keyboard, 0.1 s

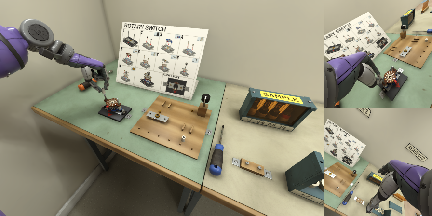R 189 -29 171, 0 100 0, 42 0 91, 96, tips 15 -12 123, 21 106 124, 4 106 125, -13 107 122. L -228 292 437, 12 99 -12, -77 2 -64, 0, tips 15 -37 124, 16 -59 125, 6 -45 62, -10 -43 56. Base. Head 25 42. Camera 395, 0 67 74, 100 0 0

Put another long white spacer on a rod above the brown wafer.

L> f1
